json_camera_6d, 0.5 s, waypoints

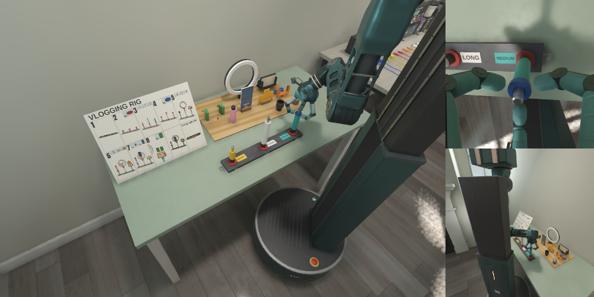R 341 -156 1076, -11 67 74, 99 7 8, 39, tips 0 -28 136, 24 14 137, -24 14 136. Base. Camera 846, 0 -65 -76
{"arm": {"position": [0.341, -0.156, 1.076], "rotation": [-0.006, -0.740, 0.673, 0.994, 0.068, 0.083], "gripper": 0.039, "thumb": [0.000, -0.028, 0.136], "index": [0.024, 0.014, 0.137], "middle": [-0.024, 0.014, 0.136]}, "base": [0.000, 0.000, 0.000]}

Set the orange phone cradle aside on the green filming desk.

{"arm": {"position": [0.341, -0.178, 1.051], "rotation": [-0.005, -0.740, 0.672, 0.994, 0.068, 0.083], "gripper": 0.039, "thumb": [0.000, -0.028, 0.136], "index": [0.024, 0.014, 0.137], "middle": [-0.024, 0.014, 0.136]}, "base": [0.000, 0.000, 0.000]}
